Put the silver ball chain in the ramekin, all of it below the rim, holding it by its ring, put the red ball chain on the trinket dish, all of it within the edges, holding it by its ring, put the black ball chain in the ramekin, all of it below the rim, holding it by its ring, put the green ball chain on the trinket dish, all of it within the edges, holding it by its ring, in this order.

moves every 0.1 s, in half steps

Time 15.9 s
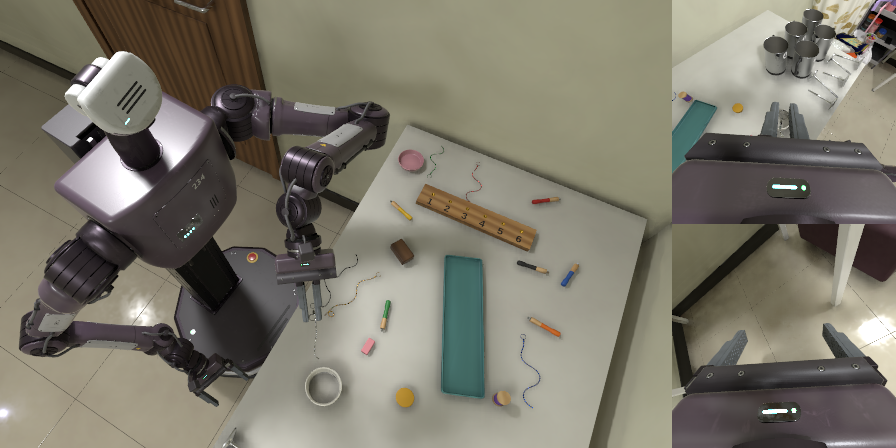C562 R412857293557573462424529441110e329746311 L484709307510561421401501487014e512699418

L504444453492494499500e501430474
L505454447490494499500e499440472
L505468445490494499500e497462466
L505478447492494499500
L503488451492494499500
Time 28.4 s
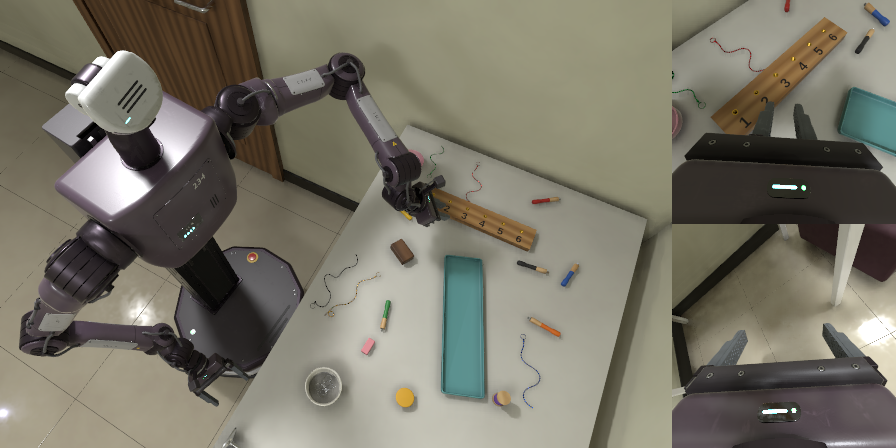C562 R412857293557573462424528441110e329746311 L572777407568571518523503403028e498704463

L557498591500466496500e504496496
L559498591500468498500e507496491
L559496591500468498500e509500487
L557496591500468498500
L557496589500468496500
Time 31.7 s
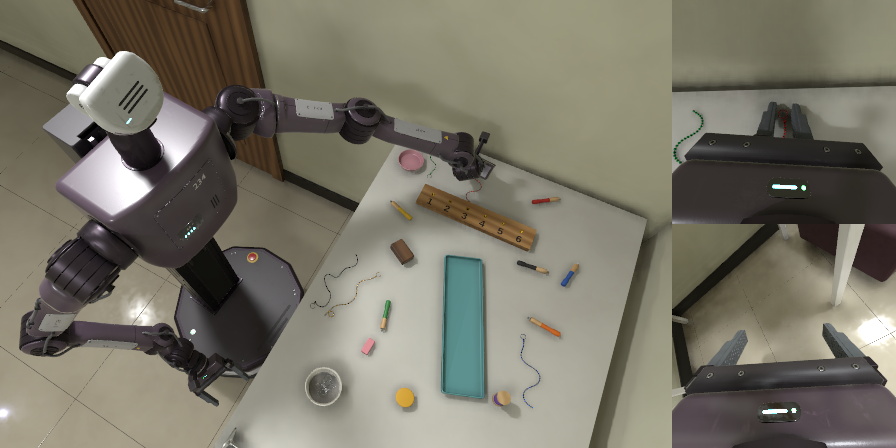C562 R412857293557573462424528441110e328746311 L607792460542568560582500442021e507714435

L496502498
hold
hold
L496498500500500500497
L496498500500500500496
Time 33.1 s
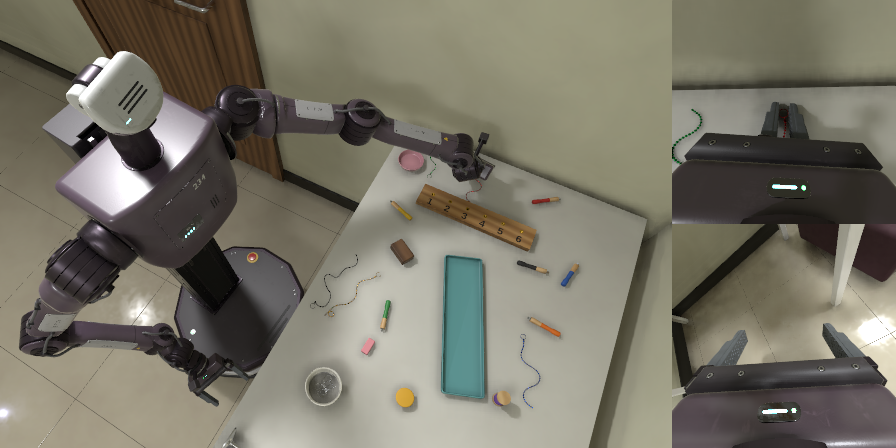C562 R412857293557573462424528441110e328746311 L607792459542568560582500443014e507714435

hold
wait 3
L498486498
L498468498
L498438500
L496414500500502500500
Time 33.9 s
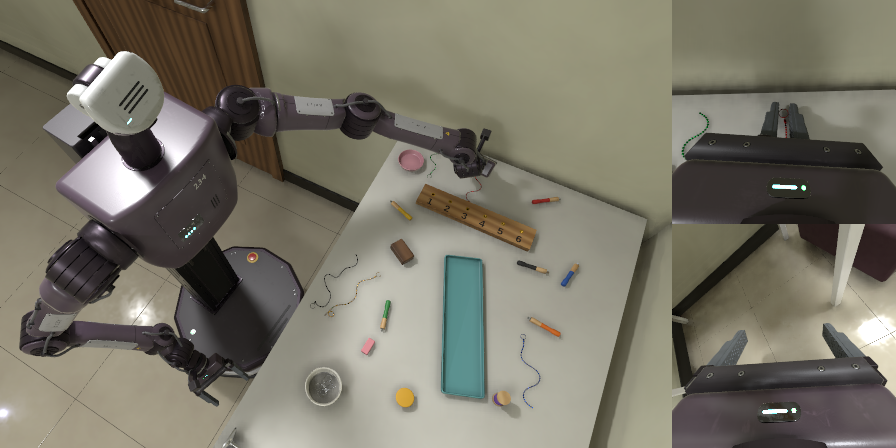C562 R412857293557573462424528441110e328746311 L607786459542568560582500442014e507711439

L496398500500508500500
L496392500500516500500
L488390499500522500500
L480392500500528498500
L468400499502532498500
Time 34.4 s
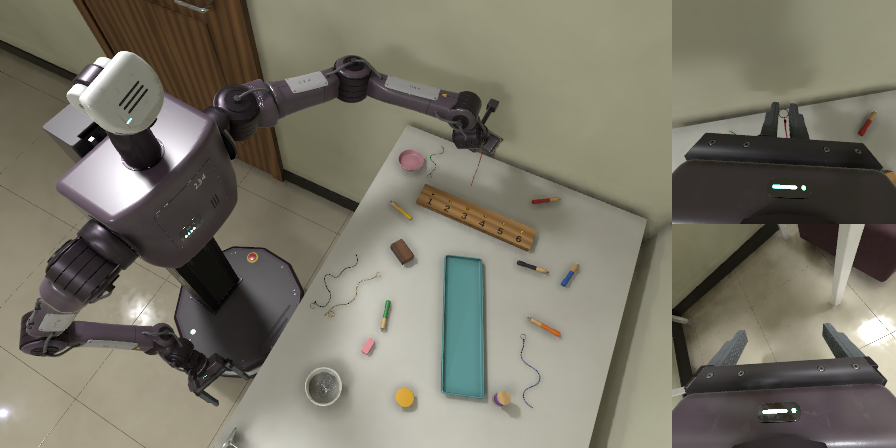C562 R412857293557573462424528441110e328746311 L605757459552568552571499429014e501699459

L454412498500534500500
L440424500500534500500
L428438501500534500500
L414452500500534500500
L405466499500534500500
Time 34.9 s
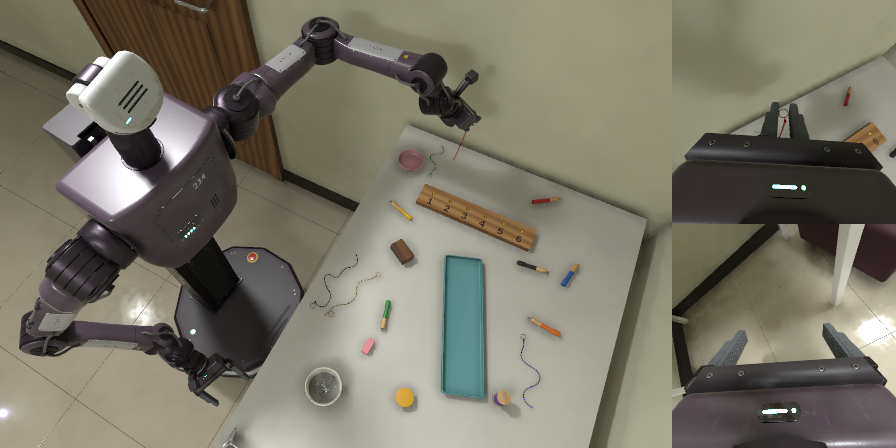C562 R412857293557573462424528441110e328746311 L588738460566567533545500411014e481690482

L401480499500534500500e390470563
L405490499500534500500
L413496498500536500500
L425500497500534500500
L442500498498528498500
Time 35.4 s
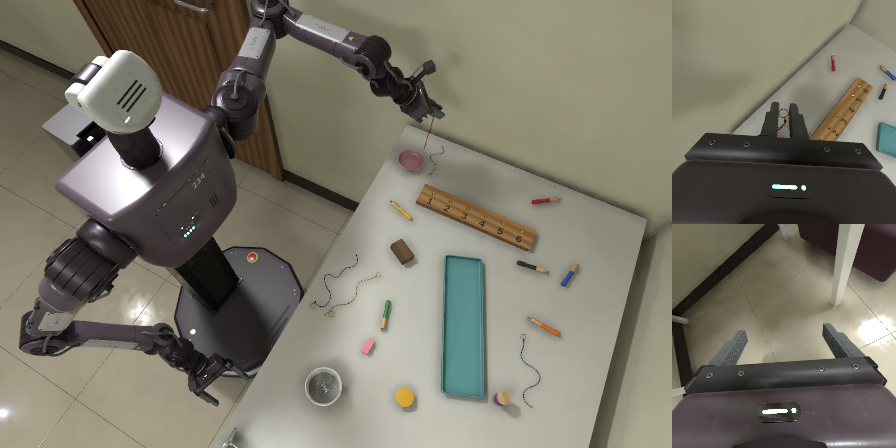C562 R412857293557573462424529441110e329746311 L564736460574566512515500401014e451682495

L453498496498522498500
L468498497500516500500
L480498500
Le490506501
hold
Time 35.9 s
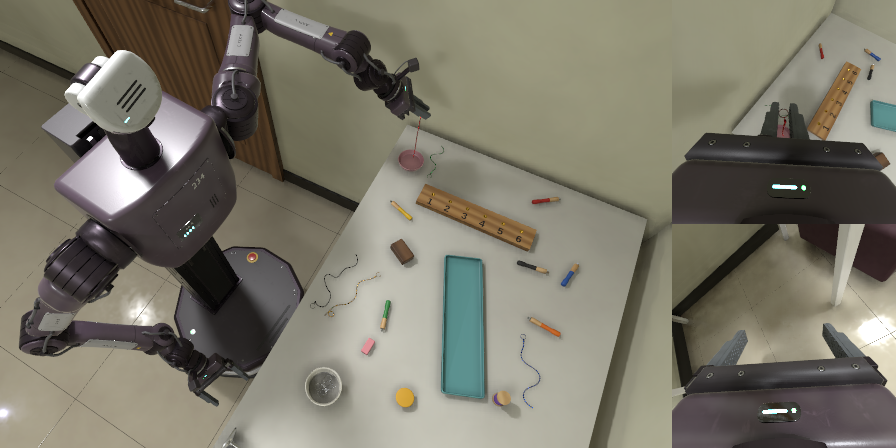C562 R412857293557573462424529441110e329746311 L556736460575566503504500400014e440681496

hold
L498498498
hold
hold
hold
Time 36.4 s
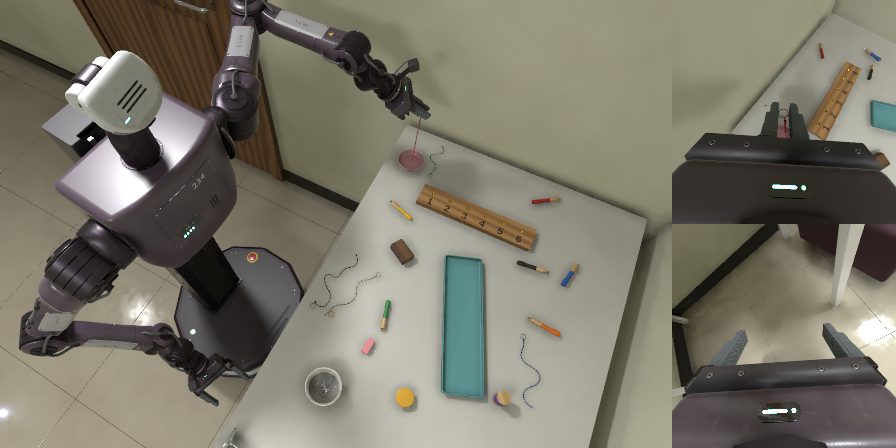C562 R412857293557573462424528441110e329746311 L557736460575566503504500400014e440681496

hold
hold
hold
hold
hold
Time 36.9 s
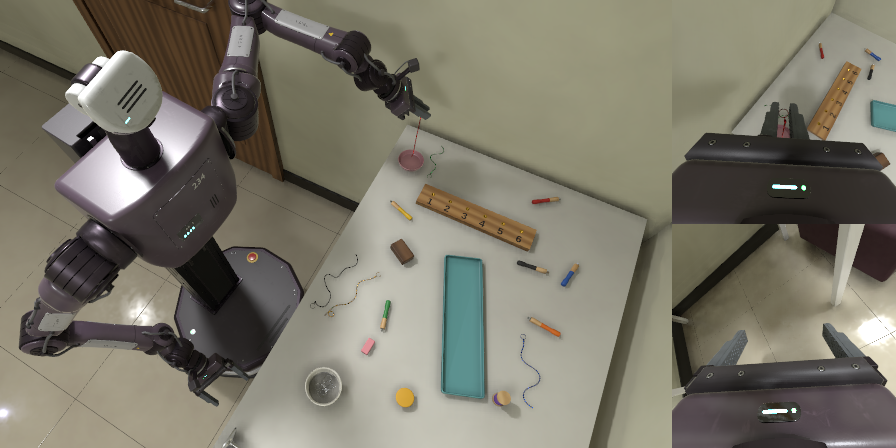C562 R412857293557573462424528441110e329746311 L557736460575566503504500400014e440681496

hold
hold
hold
hold
hold
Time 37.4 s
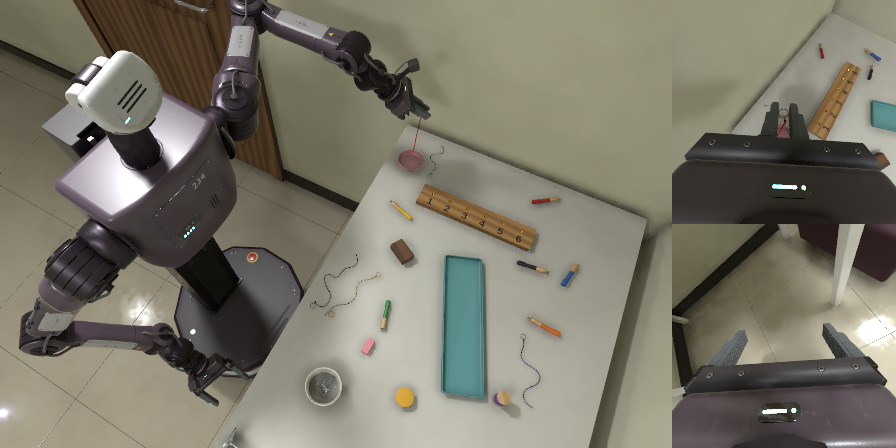C562 R412857293557573462424528441110e328746311 L557736460575566503504500400014e440681496

hold
hold
hold
hold
hold
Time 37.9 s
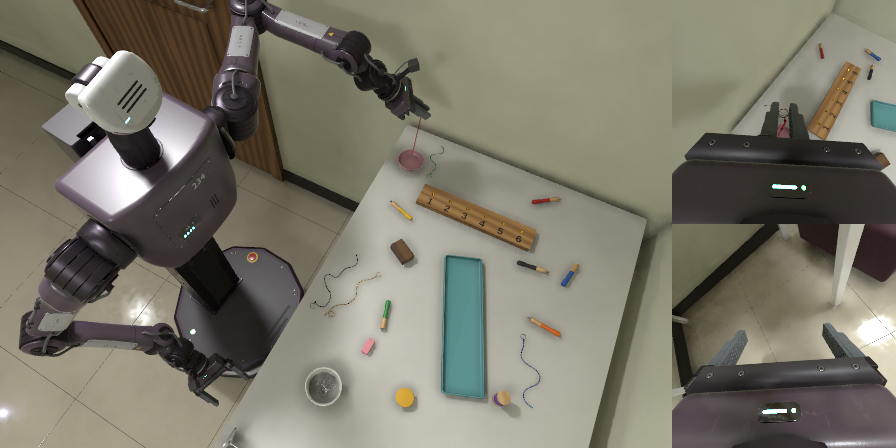C562 R412857293557573462424528441110e328746311 L557736460575566503504500400014e440681496

L498508498
L498522498
L498542498500502502500
L498560500500502504500
L498576500500500504500
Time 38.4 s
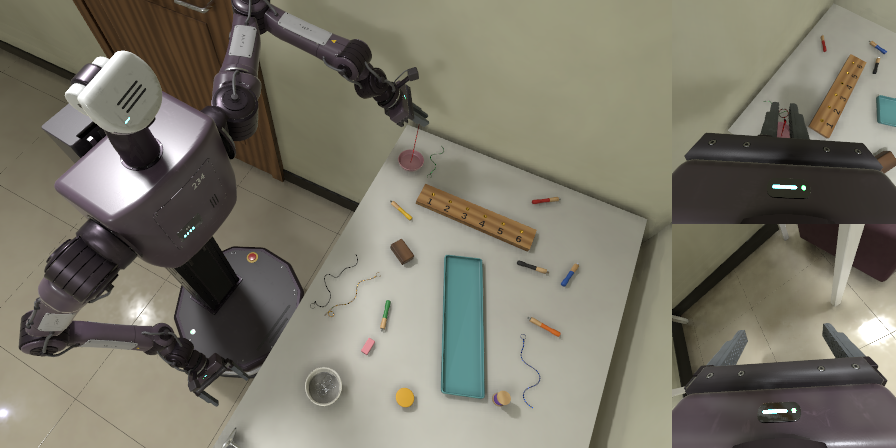C562 R412857293557573462424528441110e328746311 L557745460574567502503500400014e442681496

L496584498500500504500e524508500
L494584497500500504500e528512499
L494582497498500504500
L489584495498500504500
L485584495500500504500
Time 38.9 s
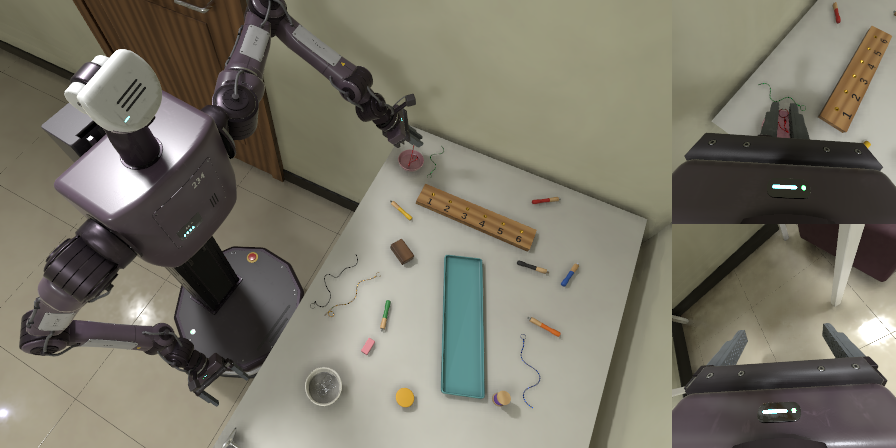C562 R412857293557573462424528441110e329746311 L556769459571571502503499400014e450682495

L485578495
L490568497500500502500e535512493
L492554499e529516493
L494542499
L496526498
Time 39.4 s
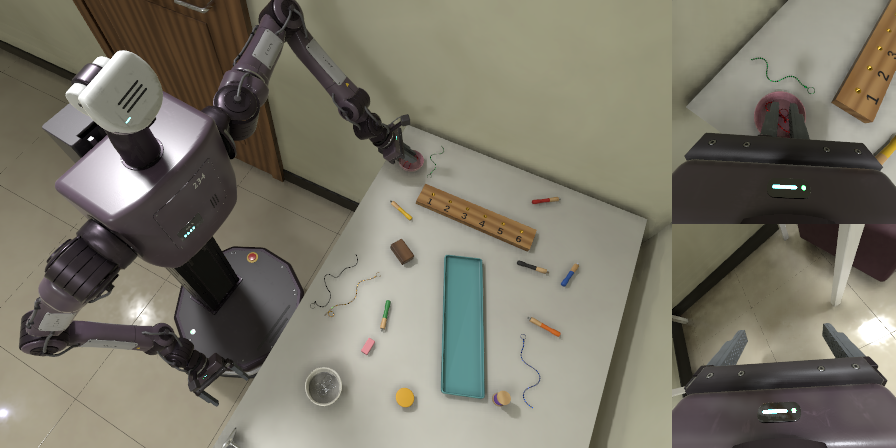C562 R412857293557573462424528441110e329746311 L554785459569572502503500400014e460685493

L498514498
L498506500
hold
hold
L498498498
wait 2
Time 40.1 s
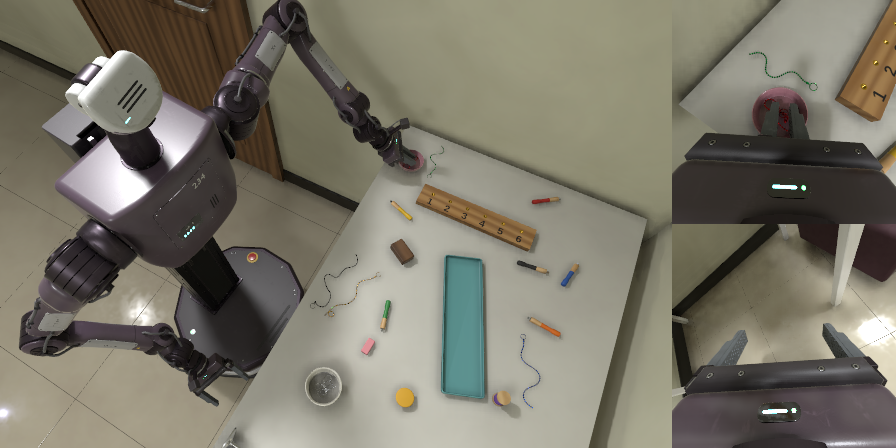C562 R412857293557573462424528441110e329746311 L554789458569572502503500400014e461686492

hold
L498496500500500500510
L498496500500500500507
hold
L498498498
hold
